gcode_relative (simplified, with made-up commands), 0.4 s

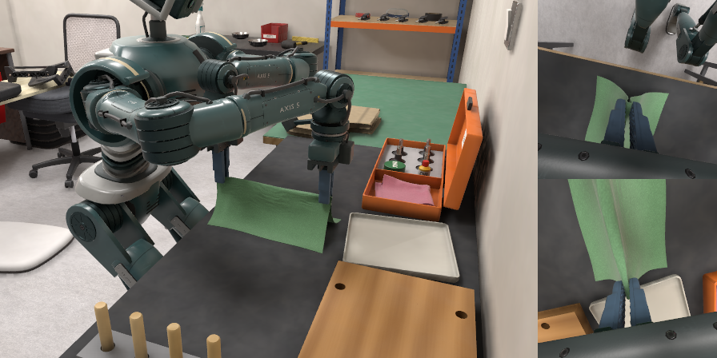R 492 -175 90, 1 1 -100, 2 100 1, 8. L 265 -167 91, 1 0 -100, 1 100 0, 8. Base. Camera 665 -967 494, -31 85 -42, 94 35 1

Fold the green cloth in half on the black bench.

T1 G91 G1 X-0.1 Y28.1 Z41.1 A0.1 B0.3 C0.5 S5.7
T2 G91 G1 X-0.2 Y27.2 Z40.5 A0.0 B0.0 C0.0 S6.2
